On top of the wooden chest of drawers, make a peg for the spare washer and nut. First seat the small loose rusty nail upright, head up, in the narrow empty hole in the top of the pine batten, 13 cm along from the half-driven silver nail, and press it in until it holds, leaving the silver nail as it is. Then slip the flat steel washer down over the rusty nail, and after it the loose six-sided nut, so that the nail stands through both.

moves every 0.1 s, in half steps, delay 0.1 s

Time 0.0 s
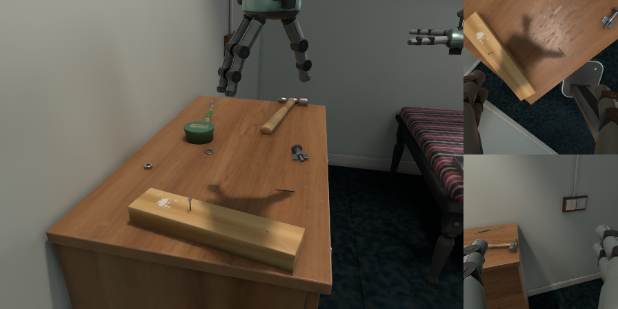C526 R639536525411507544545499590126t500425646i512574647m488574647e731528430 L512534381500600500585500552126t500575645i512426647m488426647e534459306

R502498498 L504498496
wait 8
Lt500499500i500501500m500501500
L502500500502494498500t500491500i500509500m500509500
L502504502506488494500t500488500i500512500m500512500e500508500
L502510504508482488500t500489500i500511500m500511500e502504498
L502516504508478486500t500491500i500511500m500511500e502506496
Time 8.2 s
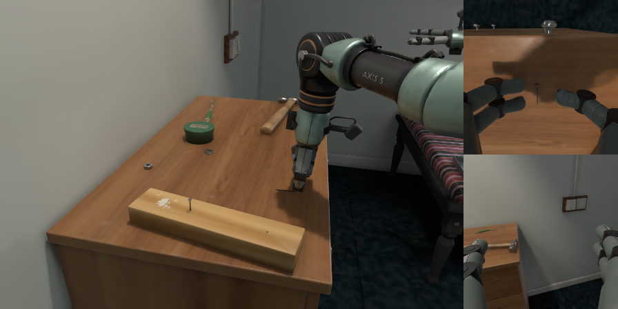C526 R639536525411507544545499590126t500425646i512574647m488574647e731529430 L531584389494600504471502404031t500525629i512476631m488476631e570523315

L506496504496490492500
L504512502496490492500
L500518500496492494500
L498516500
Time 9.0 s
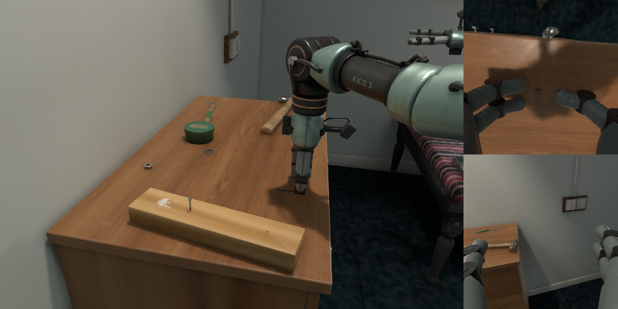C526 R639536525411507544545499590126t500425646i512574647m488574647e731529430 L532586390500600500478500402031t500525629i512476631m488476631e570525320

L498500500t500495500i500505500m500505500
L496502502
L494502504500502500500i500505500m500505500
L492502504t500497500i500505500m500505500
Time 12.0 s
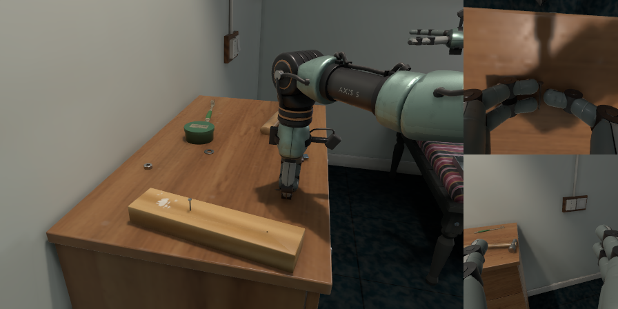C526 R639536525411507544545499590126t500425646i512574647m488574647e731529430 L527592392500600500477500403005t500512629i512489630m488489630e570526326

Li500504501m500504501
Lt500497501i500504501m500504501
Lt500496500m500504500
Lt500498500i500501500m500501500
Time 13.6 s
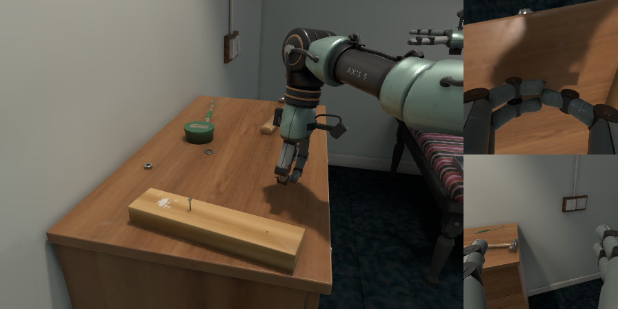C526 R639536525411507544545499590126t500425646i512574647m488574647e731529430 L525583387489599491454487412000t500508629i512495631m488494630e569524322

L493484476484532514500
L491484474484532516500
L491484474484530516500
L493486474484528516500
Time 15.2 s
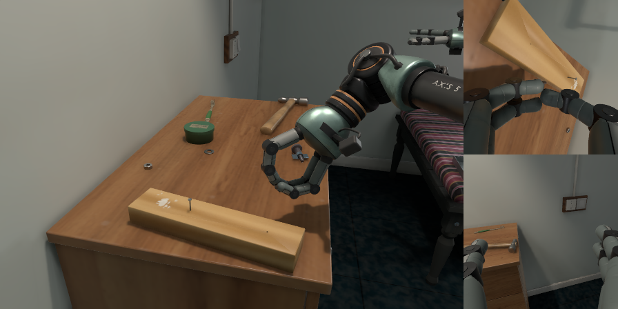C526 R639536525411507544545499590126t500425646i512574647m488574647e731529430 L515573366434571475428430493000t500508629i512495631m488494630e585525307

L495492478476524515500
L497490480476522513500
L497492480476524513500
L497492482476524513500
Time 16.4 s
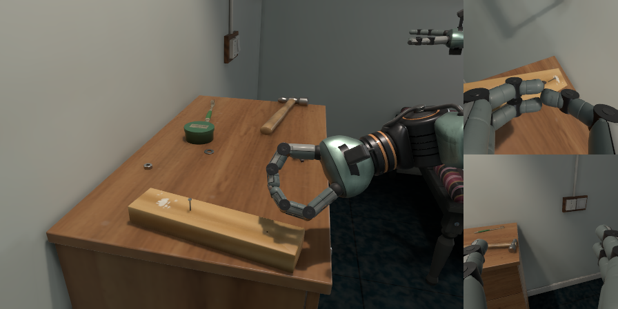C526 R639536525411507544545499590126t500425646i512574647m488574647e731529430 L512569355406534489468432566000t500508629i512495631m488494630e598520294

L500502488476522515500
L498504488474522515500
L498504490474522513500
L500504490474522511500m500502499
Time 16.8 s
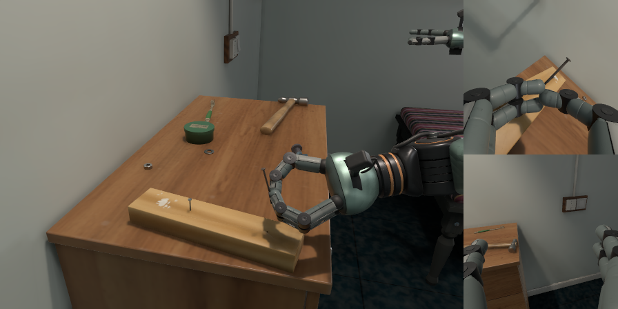C526 R639536525411507544545499590126t500425646i512574647m488574647e731529430 L512569353402522501489446584000t500507628i512496630m488496630e600517291

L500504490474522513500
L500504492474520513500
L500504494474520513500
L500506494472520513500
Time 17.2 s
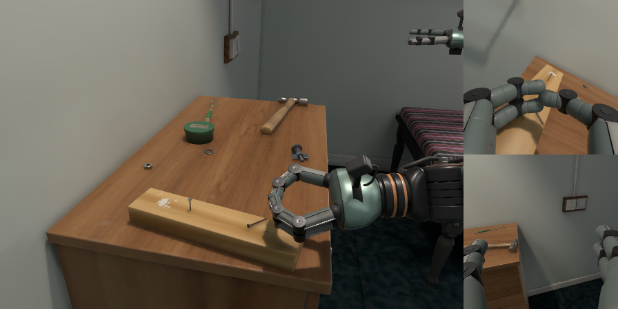C526 R639536525411507544545499590126t500425646i512574647m488574647e731529430 L512570352402514514508465593000t500506628i512497630m488496630e599515288

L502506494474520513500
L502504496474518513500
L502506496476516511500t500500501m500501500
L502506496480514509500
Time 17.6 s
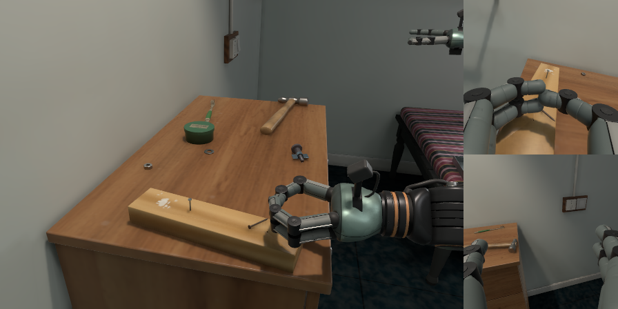C526 R639536525411507544545499590126t500425646i512574647m488574647e731529430 L512572351404509525524486596000t500506628i512497630m488496630e598513286

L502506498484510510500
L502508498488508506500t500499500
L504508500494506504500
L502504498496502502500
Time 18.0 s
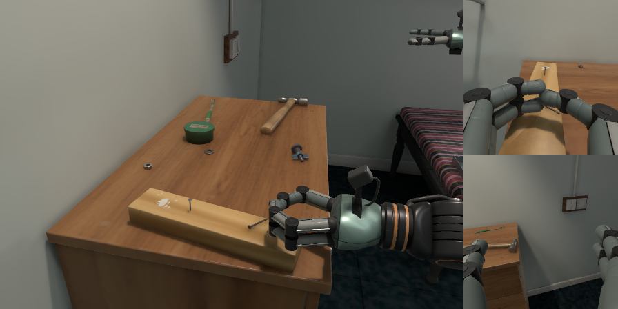C526 R639536525411507544545499590126t500425646i512574647m488574647e731529430 L512574351405507532532499595000t500506629i512497630m488496630e598513286

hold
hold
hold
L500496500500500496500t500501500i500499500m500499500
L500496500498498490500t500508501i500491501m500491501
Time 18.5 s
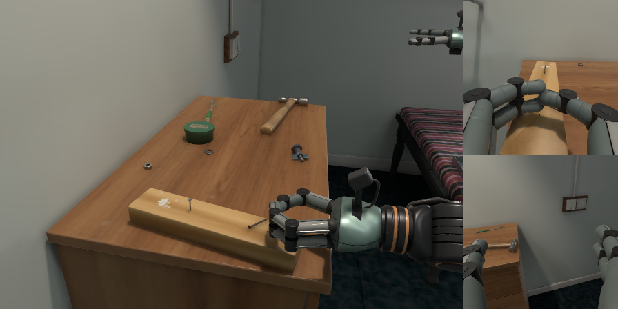C526 R639536525411507544545499590126t500425646i512574647m488574647e731529430 L512574351406507532532500595000t500506629i512497630m488496630e598513286

L498494500494498484500t500516501i500483501m500485500
L498492500495498482500t500518502i500481501m500481501
L498492500495496480500i500486500m500486500
L496492500493494478500
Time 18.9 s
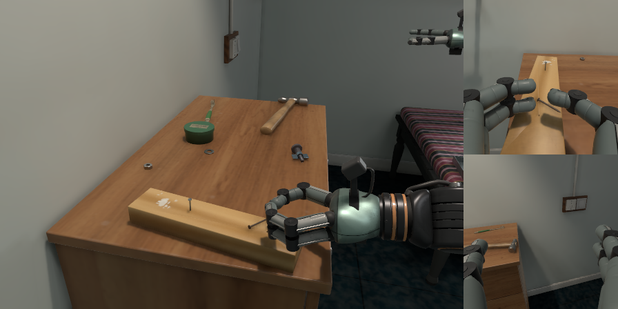C526 R639536525411507544545499590126t500425646i512574647m488574647e731529430 L512573351406516531531500595012t500516630i512487631m488487630e594509283

L496490500493492476500t500502500
L498492500493492478500t500500499
L498494502493490478500
L496494502495488476500
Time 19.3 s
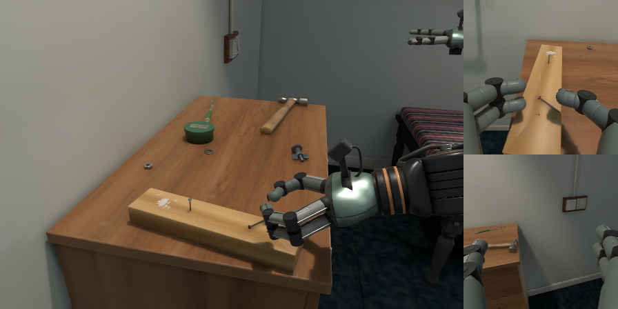C526 R639536525411507544545499590126t500425646i512574647m488574647e731529430 L511572351410535524526499597032t500525630i512476631m488476631e586502279

L496492502495488476500
L496494502495488476500
L496496502495486474500
L496496500497484474500
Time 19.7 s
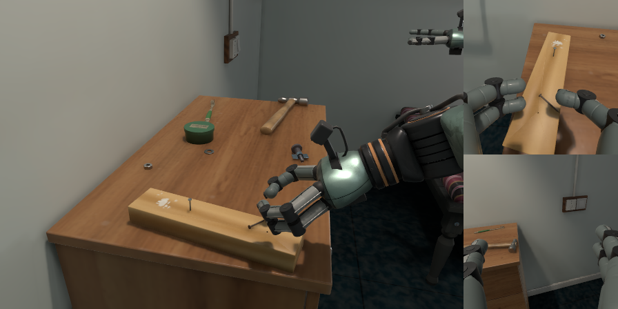C526 R639536525411507544545499590126t500425646i512574647m488574647e731529430 L510572352416552515517499598031t500525630i512476631m488476631e574495280

L496496502497482472500
L496498502497480472500
L496498502499480472500
L496498500499480472500
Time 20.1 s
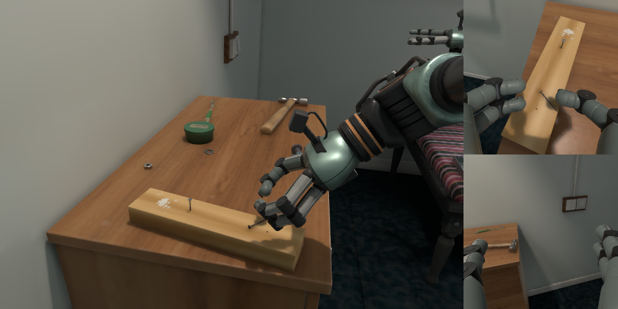C526 R639536525411507544545499590126t500425646i512574647m488574647e731529430 L509572352427568504504499600031t500525630i512476631m488476631e559487285

L496500500501478472500
L496502500501478472500
L496502500503476472500
L496502502505476472500
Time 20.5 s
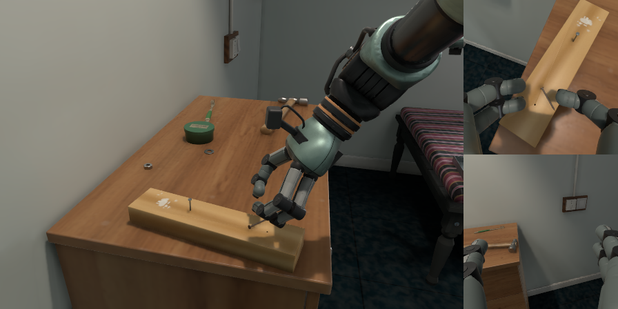C526 R639536525411507544545499590126t500425646i512574647m488574647e731529430 L508573352443582494489500599031t500525630i512476631m488476631e547477292

L496502500505476474500
L496502500507476474500
L496504500509474474500
L496506500509474476500
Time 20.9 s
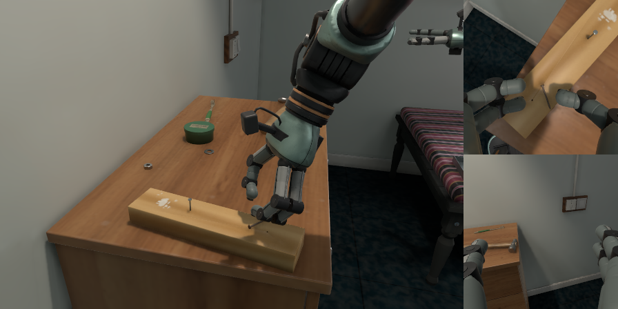C526 R639536525411507544545499590126t500425646i512574647m488574647e731529430 L507574352462592489470499596031t500525630i512476631m488476631e540469299

L496504500509476478500
L498502498509478480500
L498502498508482484500
L498502498508484488500
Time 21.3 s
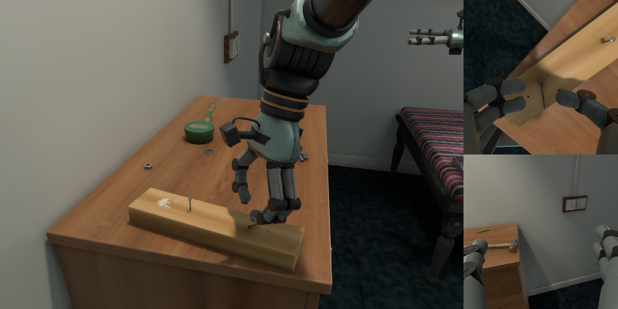C526 R639536525411507544545499590126t500425646i512574647m488574647e731529430 L506575353480597490453500588031t500525630i512476631m488476631e540470299

L500502500506488490500
L502500498502492494500
hold
hold
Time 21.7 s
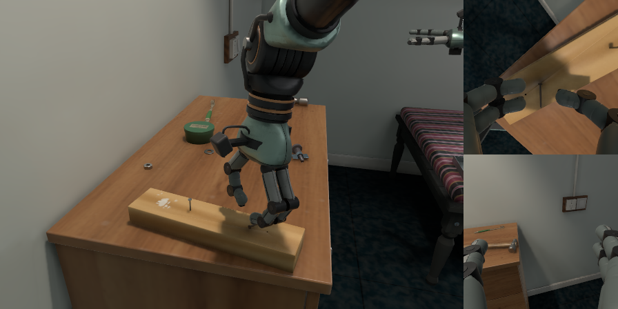C526 R639536525411507544545499590126t500425646i512574647m488574647e731529430 L506576353488599492445500583031t500525630i512476631m488476631e540472299

hold
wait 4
L504498500502498498500t500494500i500505500m500505500
L506502500504494494500
L508506502506492492500i500505500m500505500
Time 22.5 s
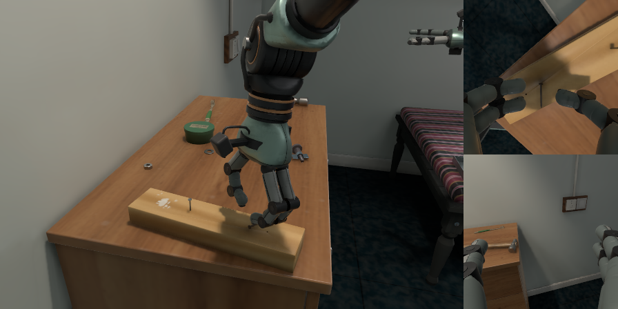C526 R639536525411507544545499590126t500425646i512574647m488574647e731529430 L506576353488599492445500583031t500525630i512476631m488476631e540472299

L508506504506492492500t500497500i500505500m500505500
L506506502504494494500i500505500m500505500
L506508502504494494500t500498500
L508506502504494494500t500502500i500501500m500501500
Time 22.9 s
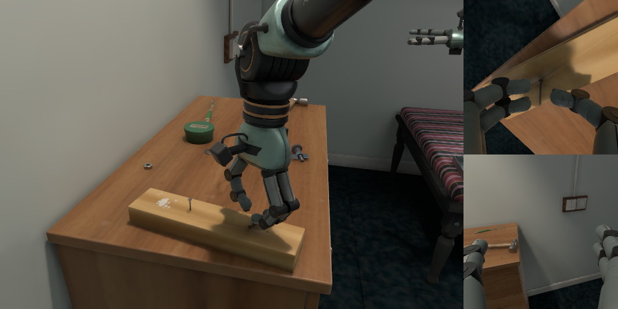C526 R639536525411507544545499590126t500425646i512574647m488574647e731529430 L507578354495600496440500580018t500519630i512483631m488483631e542476298

L508506502504492496500t500499498i500502499m500502499
L506508502504494496500t500498500i500501500m500501500
L504508500502496496500t500498499m500502499
L504508500502496498500t500497499i500502499m500502499
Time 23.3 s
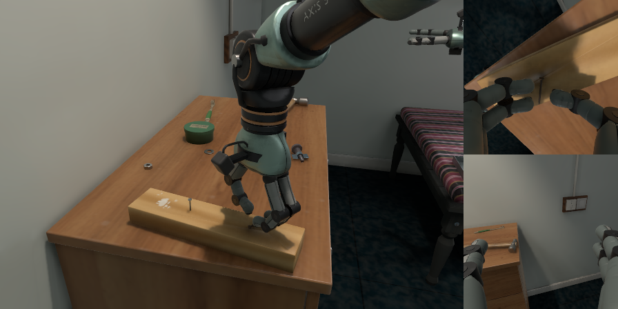C526 R639536525411507544545499590126t500425646i512574647m488574647e731529430 L508580355499600499436500577015t500518629i512485630m488485630e545481297

L504508500502498498500t500499500i500499500m500499500
L504506500
L502504500
L502504498
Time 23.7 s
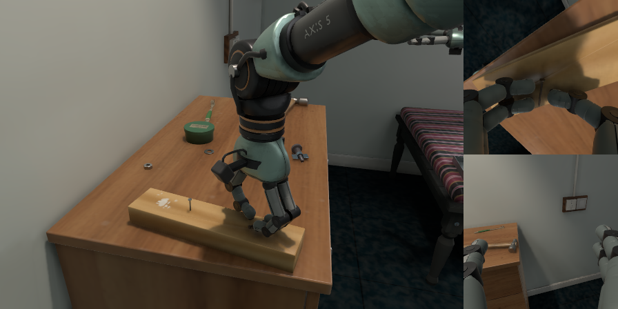C526 R639536525411507544545499590126t500425646i512574647m488574647e731529430 L508583355501600500435500576013t500516629i512486630m488486630e547485297

L504504498
L502504498
L502498498
Li500500501
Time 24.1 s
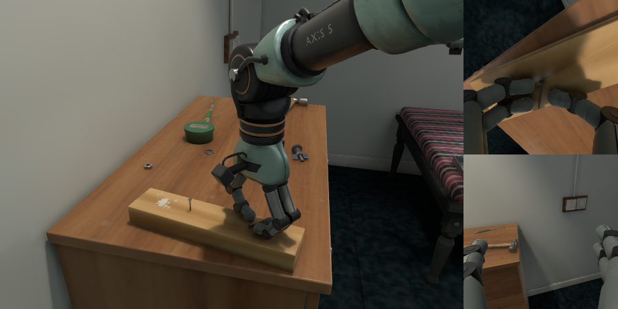C526 R639536525411507544545499590126t500425646i512574647m488574647e731529430 L509584355501600500435500576014t500516629i512485630m488485630e548487297

hold
hold
hold
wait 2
Li500501500
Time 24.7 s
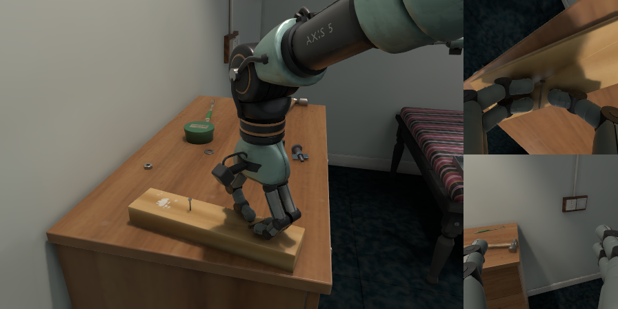C526 R639536525411507544545499590126t500425646i512574647m488574647e731529430 L509584355501600500435500576014t500516629i512485631m488485630e547487297

L500500498t500495500i500505500m500504500
L498500498500498502500
Li500505500m500504500
Lt500497500i500505500m500504500
Lt500497500i500505500m500504500
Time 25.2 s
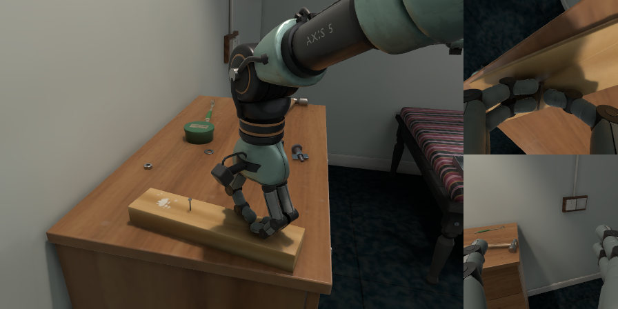C526 R639536525411507544545499590126t500425646i512574647m488574647e731529430 L508584355500600500434500575005t500511629i512490630m488489630e548487297

Lm500504500
Lt500497501i500504501m500504501
Lt500497501m500504501
Lt500499500i500500501m500501500
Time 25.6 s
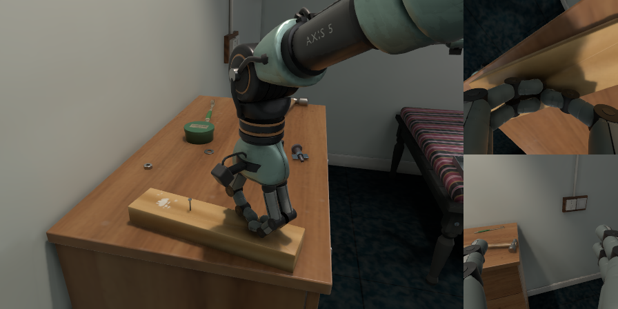C526 R639536525411507544545499590126t500425646i512574647m488574647e731529430 L508584355500600500434500575000t500509629i512494630m488492630e548487297

Lt500500499i500501499m500501499
Lt500498498i500502498m500502498
L502496500t500498498
L502490500t500497499i500502499
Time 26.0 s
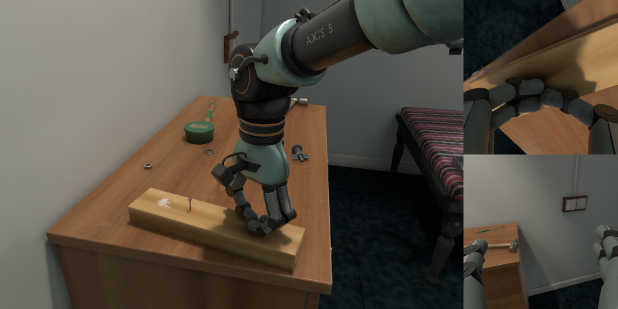C526 R639536525411507544545499590126t500425646i512574647m488574647e731529430 L508584355500600500434500575000t500508629i512495630m488493630e547487297

L502484498498502502500
L502482498496502504500
L504480500492506510500
L504478500485510518500
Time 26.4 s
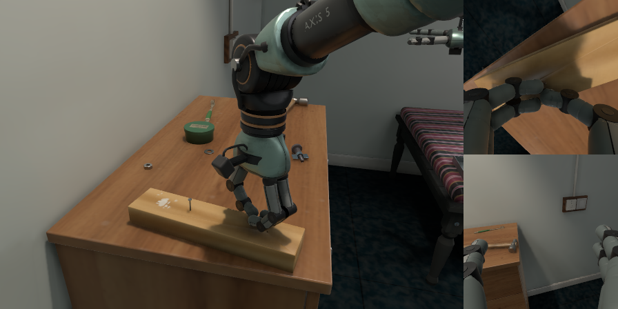C526 R639536525411507544545499590126t500425646i512574647m488574647e731529430 L508581355498600498435500576000t500508629i512494631m488493630e546483297

L506476500483514524500
L506476498483516526500
L506480496483518526500
L508484498483520526500
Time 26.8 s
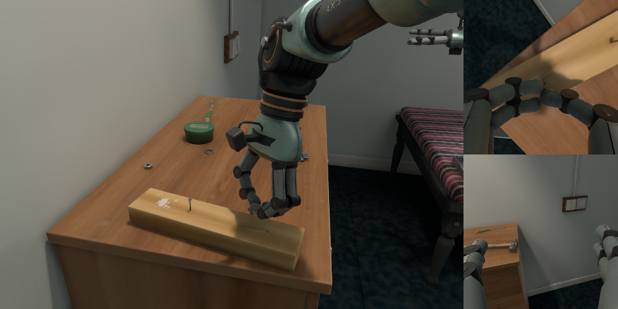C526 R639536525411507544545499590126t500425646i512574647m488574647e731529430 L508576355480597487444500583000t500508629i512494631m488493630e546483297

L508486496485520526500
L506486496487520526500
L506488494487522526500
L506492496489522526500
